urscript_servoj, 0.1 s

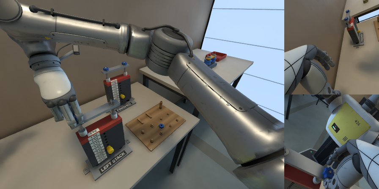R joints 106 14 -61 81 140 -112 -100, 431 134 304, 0 1 -100, -92 -40 0, 34, tips 14 25 134, 26 75 136, 7 76 135, -11 43 71. L joints 100 106 -76 119 109 -64 13, 535 419 372, -1 0 -100, -91 42 0, 62, tips 12 -12 134, 26 -90 135, 7 -90 135, -11 -43 71. Torso joints 618. Base. Head -11 36. Camera 141 -13 573, 79 -16 -59, -19 -98 0
servoj([1.8559, 0.2391, -1.0660, 1.4202, 2.4479, -1.9477, -1.7495]) # right
rq_move(172) # right
set_thumb([0.014, 0.025, 0.134]) # right
set_index([0.026, 0.075, 0.136]) # right
set_middle([0.007, 0.076, 0.135]) # right
set_ring([-0.011, 0.043, 0.071]) # right
servoj([1.7367, 1.8506, -1.3244, 2.0804, 1.9099, -1.1247, 0.2196]) # left
rq_move(103) # left
set_thumb([0.012, -0.012, 0.134]) # left
set_index([0.026, -0.090, 0.135]) # left
set_middle([0.007, -0.090, 0.135]) # left
set_ring([-0.011, -0.043, 0.071]) # left
set_torso([0.618])
set_base([0.000, 0.000, 0.0000])
set_head([-0.1907, 0.6255])

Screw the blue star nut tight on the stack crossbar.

rq_move(177) # right
set_thumb([0.014, 0.026, 0.134]) # right
set_index([0.025, 0.072, 0.135]) # right
set_middle([0.007, 0.075, 0.135]) # right
set_ring([-0.011, 0.044, 0.071]) # right
rq_move(104) # left
set_middle([0.007, -0.091, 0.135]) # left
set_base([0.000, 0.000, -0.0001])
